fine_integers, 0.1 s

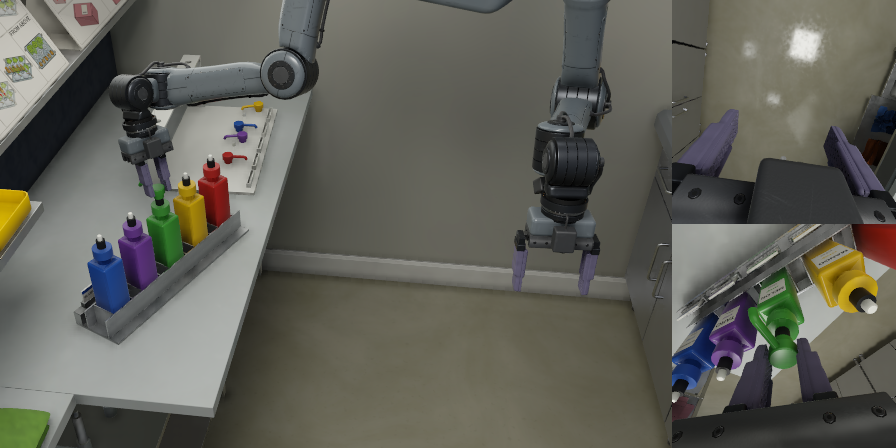R 314 -487 243, 9 24 -97, -93 37 0, 29. L 343 351 359, 16 7 -99, 42 -91 0, 94. Base. Camera 1348 507 1183, -70 -38 -60, -48 87 1
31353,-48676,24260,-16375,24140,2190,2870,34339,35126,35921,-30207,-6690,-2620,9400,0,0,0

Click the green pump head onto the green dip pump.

31223,-48476,23179,-16342,24151,2157,0,34303,35172,35935,-30201,-6688,-2616,9400,3,-11,1
